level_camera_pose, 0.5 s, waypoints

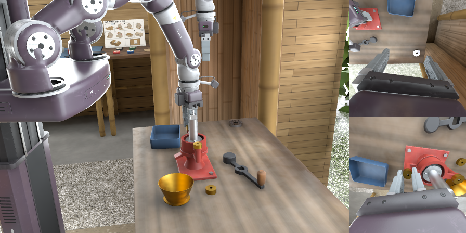R 31 428 1076, -1 100 0, 42 1 -91, 24. L 104 234 1272, 0 100 0, 8 0 100, 94. Base. Camera 552, -2 35 94, 100 5 0
R508607519499600500542501409024 L526559568500600500508500600094 B500500500

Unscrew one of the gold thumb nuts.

R508607519500600501456500410035
